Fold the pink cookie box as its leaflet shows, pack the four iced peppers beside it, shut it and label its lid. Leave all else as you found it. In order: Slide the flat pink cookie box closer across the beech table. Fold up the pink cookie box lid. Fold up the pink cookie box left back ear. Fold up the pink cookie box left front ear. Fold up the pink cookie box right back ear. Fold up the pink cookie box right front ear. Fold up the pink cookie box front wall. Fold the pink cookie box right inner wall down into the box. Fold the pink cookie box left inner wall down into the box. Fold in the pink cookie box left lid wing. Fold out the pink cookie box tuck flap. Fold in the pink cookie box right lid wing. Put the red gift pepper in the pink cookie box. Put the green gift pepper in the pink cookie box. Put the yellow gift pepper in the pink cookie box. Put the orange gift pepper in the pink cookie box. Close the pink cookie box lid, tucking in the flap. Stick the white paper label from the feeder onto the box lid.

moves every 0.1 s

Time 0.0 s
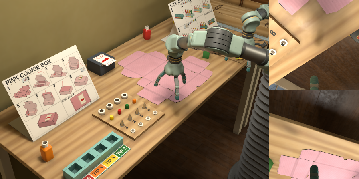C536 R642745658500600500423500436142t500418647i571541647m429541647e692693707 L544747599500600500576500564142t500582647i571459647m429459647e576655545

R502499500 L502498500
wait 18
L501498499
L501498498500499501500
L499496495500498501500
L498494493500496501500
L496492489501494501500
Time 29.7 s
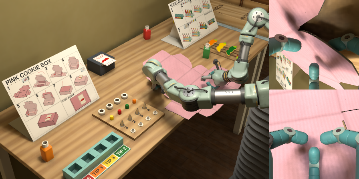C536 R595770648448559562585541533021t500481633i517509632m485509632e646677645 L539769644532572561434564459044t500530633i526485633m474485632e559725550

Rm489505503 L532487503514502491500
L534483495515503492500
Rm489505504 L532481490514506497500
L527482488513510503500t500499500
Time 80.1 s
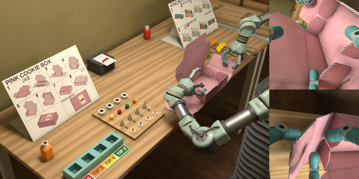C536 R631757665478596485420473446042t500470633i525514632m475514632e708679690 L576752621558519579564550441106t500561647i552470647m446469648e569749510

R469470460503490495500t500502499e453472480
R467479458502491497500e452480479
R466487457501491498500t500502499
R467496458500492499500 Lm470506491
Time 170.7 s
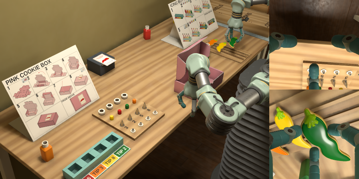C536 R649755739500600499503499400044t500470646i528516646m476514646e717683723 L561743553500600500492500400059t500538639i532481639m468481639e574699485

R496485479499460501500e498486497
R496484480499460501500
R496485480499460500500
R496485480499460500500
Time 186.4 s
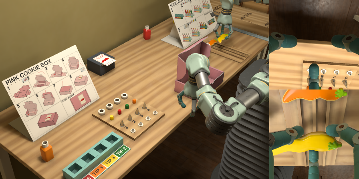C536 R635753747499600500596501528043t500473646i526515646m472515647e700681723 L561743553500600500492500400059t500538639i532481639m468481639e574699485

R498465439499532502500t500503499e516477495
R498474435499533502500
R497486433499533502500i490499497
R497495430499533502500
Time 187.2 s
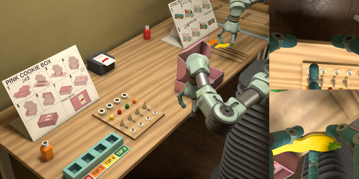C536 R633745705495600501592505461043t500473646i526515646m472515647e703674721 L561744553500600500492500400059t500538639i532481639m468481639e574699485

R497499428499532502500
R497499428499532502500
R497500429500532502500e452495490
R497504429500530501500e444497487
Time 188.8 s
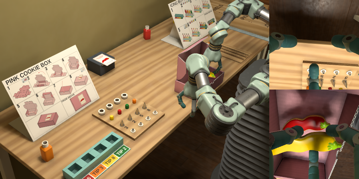C536 R597756649494600506546508411043t500472645i526515646m472515647e645680697 L561744553500600500492500400059t500538639i532481639m468481639e574699485

R491537508
R498537503
R501531501
R502521500
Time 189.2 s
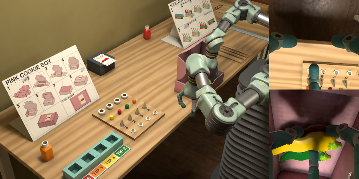C536 R594770651494600506546508411043t500472645i526515646m472515647e643688698 L561744553500600500492500400059t500538639i532481639m468481639e574699485

R502512500
R502505500
hold
hold
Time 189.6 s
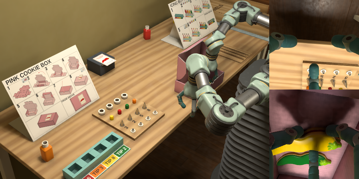C536 R595772651493600506546508411043t500472645i526515646m472515647e642691698 L561744553500600500492500400059t500538639i532481639m468481639e574699485

R501499500
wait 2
Rt500501500i495500499m506498499
Rt500501500i499500500m501500500
Rt500498500i501501500m499501500
Rt500497500i502501500m498501500
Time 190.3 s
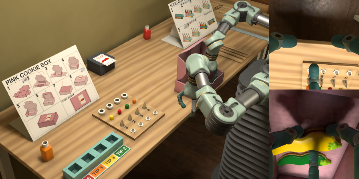C536 R594772651493600506546508411046t500472646i527515647m471516647e642691698 L561744553500600500492500400059t500538639i532481639m468481639e574699485

Rt500495500i503502500m497502500
Rt500494500i504503500m497502499
hold
Rt500496501
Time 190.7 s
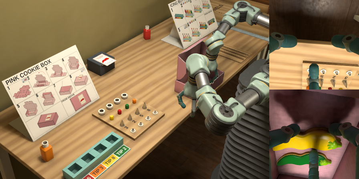C536 R594772651493600506546508411055t500466646i531518647m468518647e642691698 L561744553500600500492500400059t500538639i532481639m468481639e574699485

Rm500501500
Ri501500500
R502493500
R502484500
R501469500
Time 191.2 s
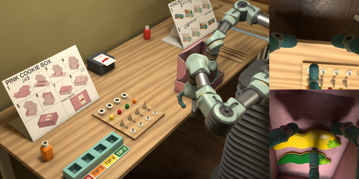C536 R595771651493600506546508411058t500463647i532519647m468519646e643690698 L561744553500600500492500400059t500538639i532481639m468481639e574699485

R501454500
R509451495
R525459485
R541472480
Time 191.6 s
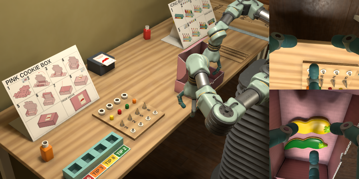C536 R597756649493600506546508411058t500463647i532518647m468519646e645680698 L561744553500600500492500400059t500538639i532481639m468481639e574699485

R553481481
R557485493
R556484508
R553483522e542485527
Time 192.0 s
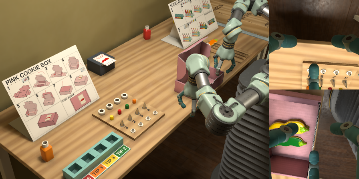C536 R614751645493600506546509411058t500463647i532518647m468519646e652676702 L561744552500600500492500400059t500538639i532481639m468481639e574699485

R551481531
R542483540500502499500t500498500i501501500m499501500
R528487550499506499500
R513491559499510498500
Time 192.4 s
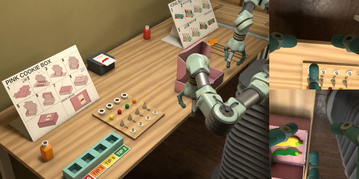C536 R628745658493600506544508410060t500462647i533519647m467519646e670672712 L561743553500600500492500400059t500538639i532481639m468481639e574699485

R503493565499513498500
R499495568499514498500
R498497569499514499500
R498498570499513499500
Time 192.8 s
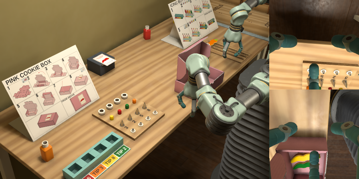C536 R628744680496600504530505405061t500461647i533519647m467519646e686673719 L561744553500600500492500400059t500538639i532481639m468481639e574699485

R498499570499513499500
R497499570499512499500
R497499570500512500500
R497499569500512500500
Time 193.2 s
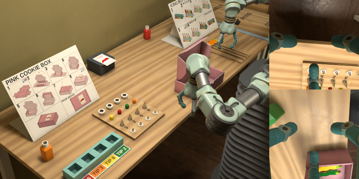C536 R627744703498600503516503401061t500461647i533519647m467519646e695676721 L561744553500600500492500400059t500538639i532481639m468481639e574699485

R498499569500512500500
R498499569499512499500
R497499570499512500500
R497501569499512500500
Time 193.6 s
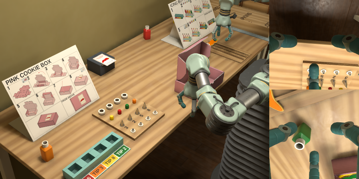C536 R625744726499600502502502400061t500461647i533519647m467519646e696677722 L561743553500600500492500400059t500538639i532481639m468481639e574699485

R497504567499512500500
R498509564500511500500
R498516561500509500500
R498522556500508500500
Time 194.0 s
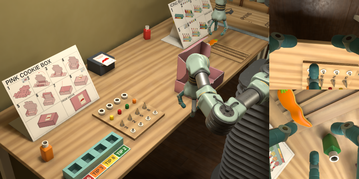C536 R624747748500600500489500401061t500461647i533519647m467519646e690681722 L561743553500600500492500400059t500538639i532481639m468481639e574699485

R498525553500507500500
R499522546500506500500
R500514530
R501506514501502500500
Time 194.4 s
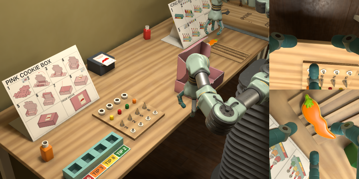C536 R623754764500600499483499402061t500461647i533519647m467519646e678689720 L561744553500600500492500400059t500538639i532481639m468481639e574699485

hold
hold
hold
R502512500500501500500
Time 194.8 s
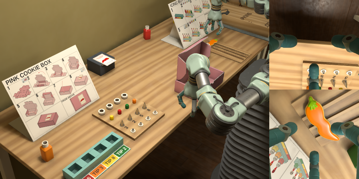C536 R623755765500600500482500402061t500461647i533519647m467519646e677690720 L561743553500600500492500400059t500538639i532481639m468481639e574699485

R503526501500502500500
R504535501500503500500
R504536500
R504530500
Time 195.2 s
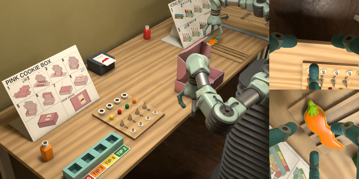C536 R624763765500600500480500402061t500461647i533519647m467519646e677695720 L561744553500600500492500400059t500538639i532481639m468481639e574699485

R503523499
R502516499
R501510499
hold
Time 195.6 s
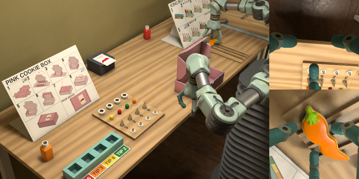C536 R624771765500600500479500402061t500461647i533519647m467519646e677699720 L561743553500600500492500400059t500538639i532481639m468481639e574699485

hold
hold
Rt500504500i497498500m503498500
Rt500505500i496497500m504497500
Rt500505500i496497500
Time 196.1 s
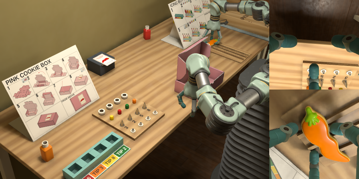C536 R624772765500600500479500402058t500463647i532519647m468519646e677700720 L561743553500600500492500400059t500538639i532481639m468481639e574699485

Rt500505500i496497500m504498500
Rt500505500i496498500m504498500
Rt500501500i499500500m501499500
Rt500503499i496497499m504498499
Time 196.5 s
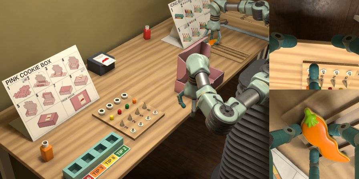C536 R624772765500600500479500402049t500468647i528517647m471517647e677700720 L561744553500600500492500400059t500538639i532481639m468481639e574699485

Rt500506498i492494497m508495498
Rt500508497i490493496m510494497
Rt500509497i489492496
Rt500508498
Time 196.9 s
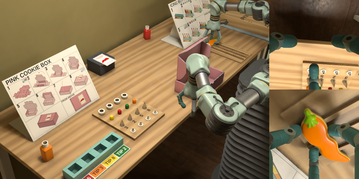C536 R624772765500600500479500402044t500470646i527517646m475514646e677700720 L561744553500600500492500400059t500538639i532481639m468481639e574699485

Rm506498498
Ri491492496
hold
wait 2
Ri491491497m506500499
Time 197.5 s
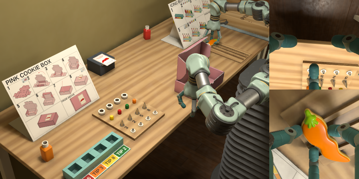C536 R624772765500600500479500402043t500471646i527517646m476513645e677700720 L561744553500600500492500400059t500538639i532481639m468481639e574699485

R503499499
hold
hold
hold
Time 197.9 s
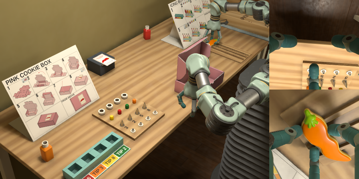C536 R624772765500600500479500402043t500471646i528516647m476514646e677700720 L561744553500600500492500400059t500538639i532481639m468481639e574699485

R502495499
R502489499
R502480499
R501471499
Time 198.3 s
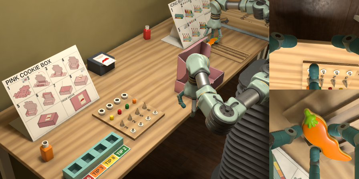C536 R624768765500600500479500402043t500471646i528516647m477514646e678698721 L561743553500600500492500400059t500538639i532481639m468481639e574699485

R501464499
R501462499i490490496m504499499
R501472499500501500500
R502484499
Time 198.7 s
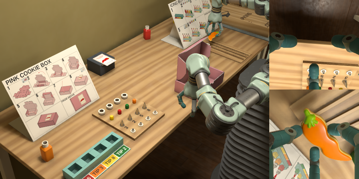C536 R624758765500600500479500402043t500471646i529516647m477514646e679692720 L561743553500600500492500400059t500538639i532481639m468481639e574699485

hold
R502498499i490491496m503500499
hold
hold
R502494491500486500500
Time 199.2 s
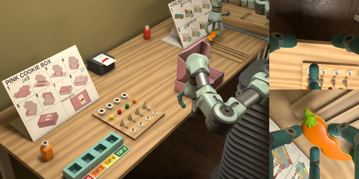C536 R624757765500600500478500402043t500471646i529515647m477514646e679691720 L561744553500600500492500400059t500538639i532481639m468481639e574699485

R502489482499473500500
R502485476499463501500
R503484474499460501500
R503485474499459501500
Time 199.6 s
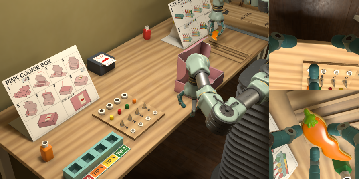C536 R625753759500600499513499401043t500471646i529515647m477514646e684687721 L561743553500600500492500400059t500538639i532481639m468481639e574699485

R503485473499459500500
R502485473499459500500e509484499
R503485473499459500500
R503484474499459500500
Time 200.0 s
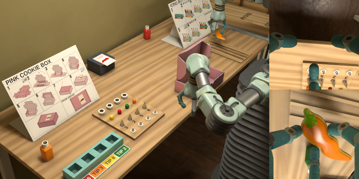C536 R625749750500600499557499418043t500471646i529515647m477514646e689681721 L561743553500600500492500400059t500538639i532481639m468481639e574699485

R503485474499459500500
R503489472499459500500
R502493470499459500500
R502496469499459500500
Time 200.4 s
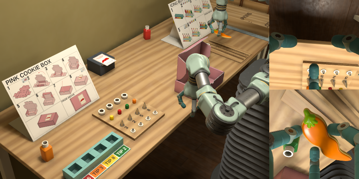C536 R626745741501600498589498453043t500471646i529515647m477514646e692677721 L561744553500600500492500400059t500538639i532481639m468481639e574699485

R502498468499459499500
R503499467499459499500
R503499467499459499500
R503498467499459500500
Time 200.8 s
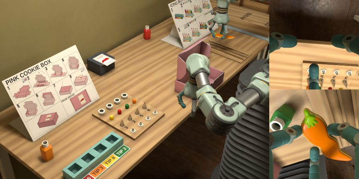C536 R626745731503600498600497499043t500471646i529515647m477514646e694675721 L561744553500600500492500400059t500538639i532481639m468481639e574699485

R503499468499459500500
R503499468500459500500
R503499468500459499500
R503498467500459499500
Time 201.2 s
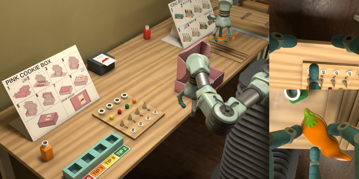C536 R627745720504600500589497545043t500471646i529515647m477514646e694673720 L561743553500600500492500400059t500538639i532481639m468481639e574699485

R503499467499459499500
R503499467499459499500
R503499468500459499500
R503498468500459500500
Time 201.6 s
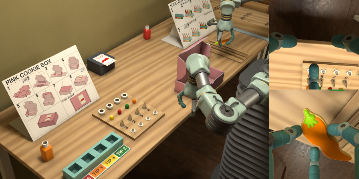C536 R628745709505600502558496581043t500471646i529515647m477514646e693671719 L561744553500600500492500400059t500538639i532481639m468481639e574699485

R503498468500459500500
R503499467500459500500e491489494
R503499467500459499500e489490494
R503499468500460499500
